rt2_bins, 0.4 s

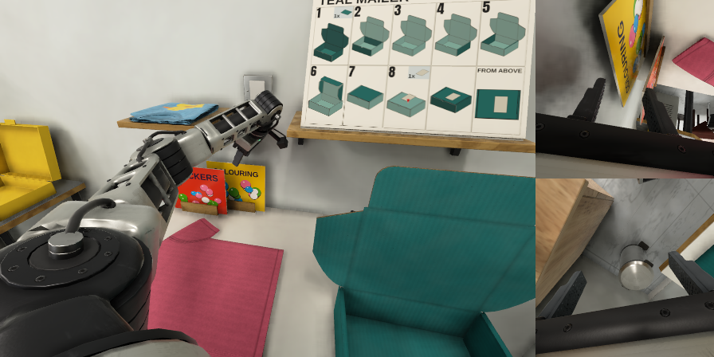R 312 -255 928, 0 0 -100, 0 100 0, 110. L 445 654 1000, -6 57 -82, -90 -39 -20, 51. Base. Head 52 28. Camera 96 72 1281, 54 70 -47, 79 -61 0

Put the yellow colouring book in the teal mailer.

0 128 128 128 128 128 128 0 131 129 123 118 122 149 138 128 128 128 128 128
